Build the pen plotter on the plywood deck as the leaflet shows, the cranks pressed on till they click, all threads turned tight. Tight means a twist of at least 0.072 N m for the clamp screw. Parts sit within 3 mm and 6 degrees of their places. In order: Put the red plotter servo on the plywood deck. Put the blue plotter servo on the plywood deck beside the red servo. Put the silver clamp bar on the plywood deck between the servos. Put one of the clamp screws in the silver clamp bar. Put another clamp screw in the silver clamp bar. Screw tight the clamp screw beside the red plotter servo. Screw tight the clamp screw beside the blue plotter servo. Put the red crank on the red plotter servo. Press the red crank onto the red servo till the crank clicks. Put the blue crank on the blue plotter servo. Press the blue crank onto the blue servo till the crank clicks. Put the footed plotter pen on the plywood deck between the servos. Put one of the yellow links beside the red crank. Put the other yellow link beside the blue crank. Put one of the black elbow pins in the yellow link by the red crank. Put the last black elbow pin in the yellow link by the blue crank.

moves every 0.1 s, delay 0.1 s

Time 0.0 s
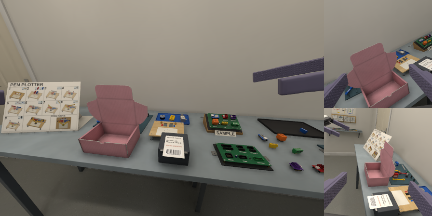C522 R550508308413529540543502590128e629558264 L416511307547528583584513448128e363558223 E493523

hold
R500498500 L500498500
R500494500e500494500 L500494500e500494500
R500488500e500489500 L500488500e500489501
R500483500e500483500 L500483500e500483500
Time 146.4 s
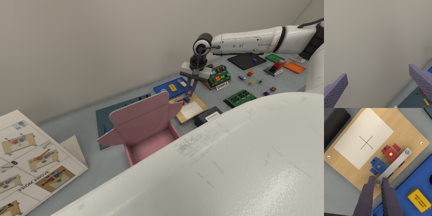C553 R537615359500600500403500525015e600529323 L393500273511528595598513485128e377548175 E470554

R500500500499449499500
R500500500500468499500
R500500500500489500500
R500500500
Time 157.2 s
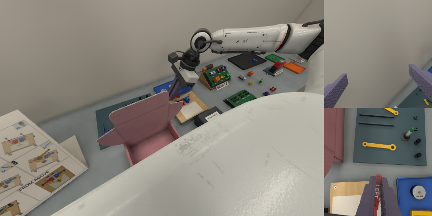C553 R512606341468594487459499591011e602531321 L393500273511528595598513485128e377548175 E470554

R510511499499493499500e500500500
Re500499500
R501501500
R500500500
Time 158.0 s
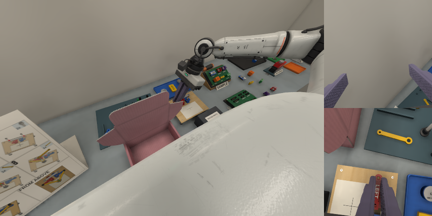C553 R516612341470594483451500587011e602531321 L393500273511528595598513485128e377549175 E470554

R499508500
R500504500
hold
hold
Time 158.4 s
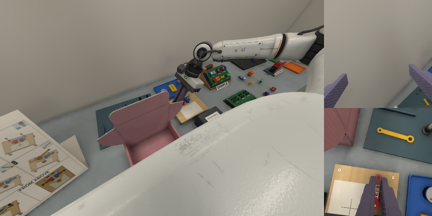C553 R516614341470594483451500587011e602532321 L393500273511528595598513485128e377549175 E470554

R500500500500501500510
hold
hold
hold
hold
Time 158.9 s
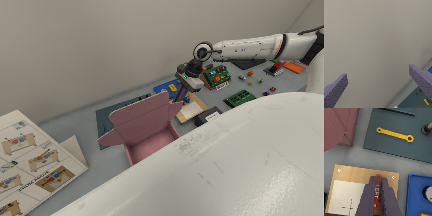C553 R516614341470594483452500588021e602532321 L393500273511528595598513485128e377549175 E470554

hold
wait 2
R500491500
R501484501
R503487502
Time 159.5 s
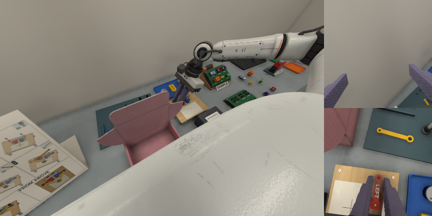C553 R516611341470594483452500588021e603531320 L393500273511528595598513485128e377548175 E470554

R506496503500499500497
R510501506
R514502508
R515502508
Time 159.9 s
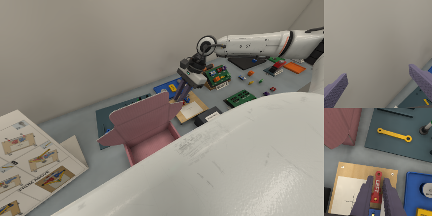C553 R520609343470594483451500587018e605532319 L393500273511528595598513485128e377549175 E470554

R513502507
R508502504
hold
hold
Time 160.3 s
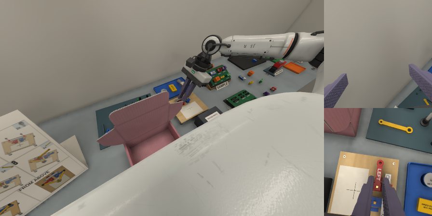C553 R524610345470594483451500587018e607532317 L393500273511528595598513485128e377549175 E470554

R500500500500500500482
hold
hold
hold
hold
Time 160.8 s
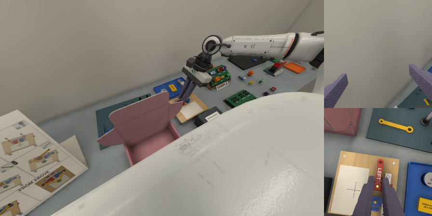C553 R524610345470594483451500587000e607532317 L393500273511528595598513485128e377549175 E470554

hold
R500501500
R500505500
R500509500
R500510500
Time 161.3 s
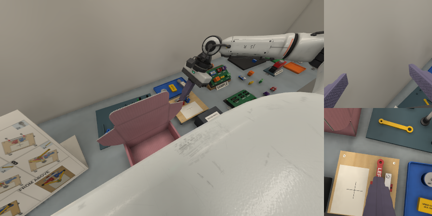C553 R524612345470594483451500587000e606533317 L393500273511528595598513485128e377549175 E470554

R500509500
R500510500
R500512500
R499515499
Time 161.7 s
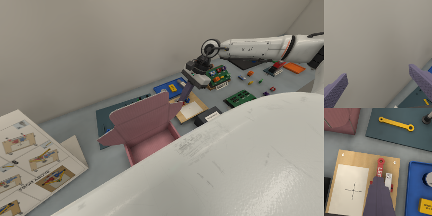C553 R524613346470594484451500587000e606533318 L393501273511528595598513485128e377549176 E470554

R499518499
hold
R500518499
hold
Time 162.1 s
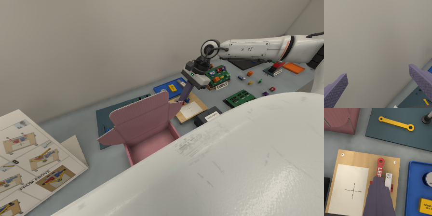C553 R524613346470594484451499587000e606533319 L393501273511528595598513485128e377549177 E470554

hold
R499520499
R499522499
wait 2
R500515499
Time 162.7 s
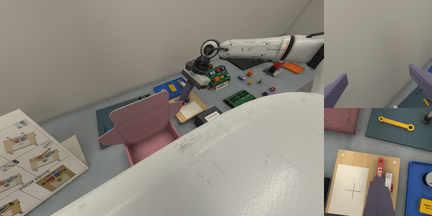C553 R524613346470594484451499587000e606533319 L393501273511528595598513485128e377549177 E470554

R499507499
R499499499
R495492498500497501510
R482488492501492504507e493493505
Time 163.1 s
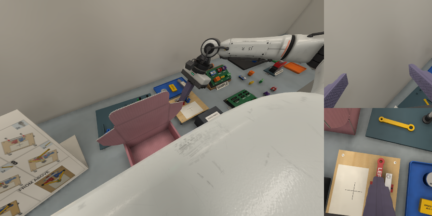C553 R523611345470594483450500586000e606533318 L393500273511528595598513485128e377548175 E470554

R468489486501488506513
R458493482501488506500
R452497479500489506517
R449499478500489506500
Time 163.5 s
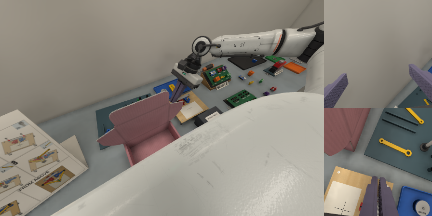C553 R503608336465591477434494575016e597531325 L393500273511528595598513485128e377548175 E470554

R449500477499489505524e463498522
R450500478499489505500e461497520
R450500478499489506503
R450500478499489507500
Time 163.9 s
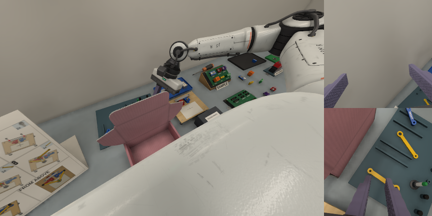C553 R484608328464589471424490565032e580530334 L393500273511528595598513485128e377548175 E470554

R450500477499488507500
R450501477499488506500
R450502477498488506500e453508508
R450502478498487506500
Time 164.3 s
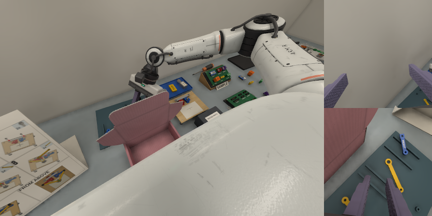C553 R462609318462584462415484550032e561534338 L393500273510528595598513485128e377548175 E470554

R451503478498487506500
R452504477497488506500
R454505478497489506500
R463505483498491505500
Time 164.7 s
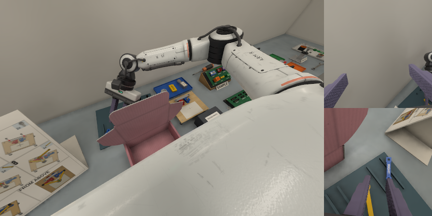C553 R439611307464579450408478532032e539541337 L393501273510528595598513485128e377548175 E470554

R474504488499493504500
R487502494
R496501498
hold
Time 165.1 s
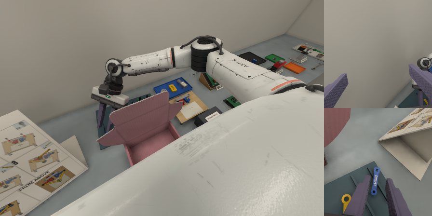C553 R434611304464578448407476528032e532544335 L393501273511528595598513485128e377549175 E470554

R500500501
R500501501
R497508498
R495516495
R495521493
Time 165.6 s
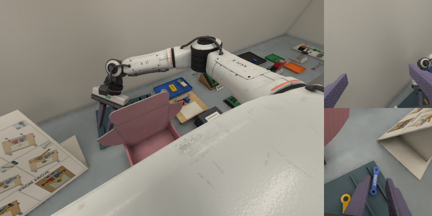C553 R433614304464578448407476528032e530546334 L393500273511528595598513485128e377549175 E470554

R496521494499499500500
R497517497
R499512500
R500506500
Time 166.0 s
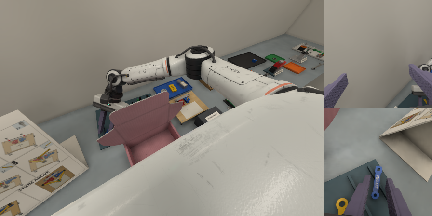C553 R432622302465577447407476527032e528551332 L393501273511528595598513485128e377549175 E470554

hold
hold
hold
R500500501500500500468
hold
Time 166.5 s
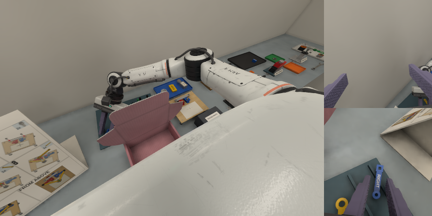C553 R432623302465577447407476527032e528551332 L393501273511528595598513485128e377549175 E470554

hold
hold
hold
hold
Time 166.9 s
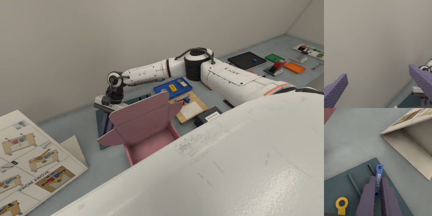C553 R432623302465577447407476527011e528551332 L393501273511528595598513485128e377549175 E470554

hold
hold
R503493501500501500500e504491504
R508485503e510487506
R522481511501502499500
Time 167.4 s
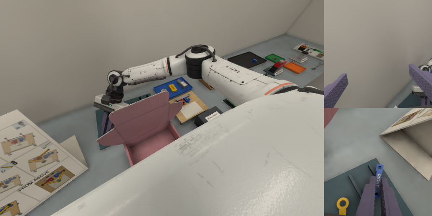C553 R434618303464577448407476529011e530548334 L393500273511528595598513485128e377549175 E470554

R535481517501503499500
R543483521500504498500
R545484521500505498500
R546485521500505498500
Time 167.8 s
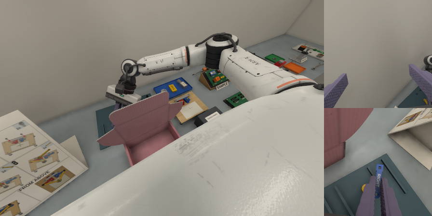C553 R450612311462579451409477534011e549542338 L393501273511528595598513485128e377549176 E470554

R547486522500505497500e547486500
R547486523500506496500e545485498 Le501497496
R547487523501507496500e544485494
R547489522501510496500
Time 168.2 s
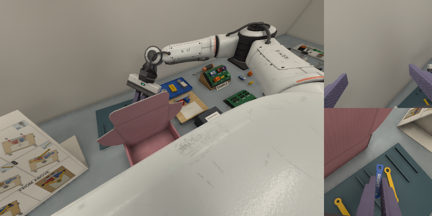C553 R471605321461581456412480543011e570536337 L393500273511528595598513485128e377548175 E470554

R547491523501512495500
R548495524500514493500
R548499525500515493500
R548502524500515494500
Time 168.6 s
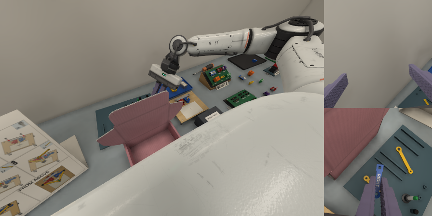C553 R494603332459585466423488563011e589533330 L393500273511528595598513485128e377548175 E470554

R549503524500514494500
R549504523500512494500
R548504523500512494500e526499479
R548505524499512495500e523498480
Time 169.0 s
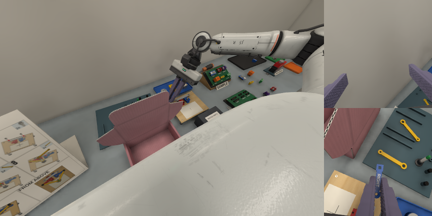C553 R513604341460588473434493575011e603533320 L393500273511528595598513485128e377548175 E470554

R549505523499511495500
R548506523499511495500
R546507522499510496500
R536508517499508497500
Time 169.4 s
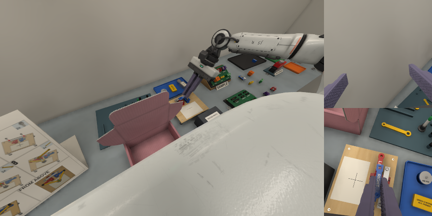C553 R536607352461590478449499586011e611534313 L393500273511528595598513485128e377548175 E470554

R525508511499506497500
R512505506
hold
hold
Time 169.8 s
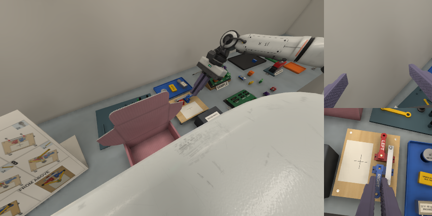C553 R541609354463590479452500588011e612535311 L393500273511528595598513485128e377548175 E470554

R500500500
R500501500
R500505500
R499509500
R499509500
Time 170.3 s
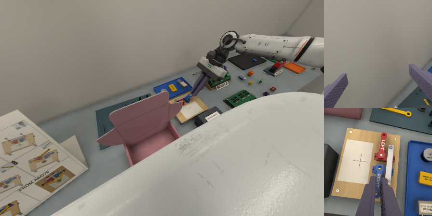C553 R541611354463590479452500588011e612535311 L393500273511528595598513485128e377548175 E470554

R500507500
R500504500
hold
hold
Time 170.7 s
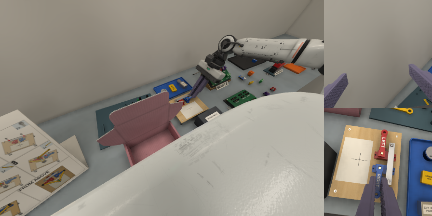C553 R540613354463590479452500588011e612535312 L393500273511528595598513485128e377548175 E470554

R500500500500499500510
hold
hold
hold
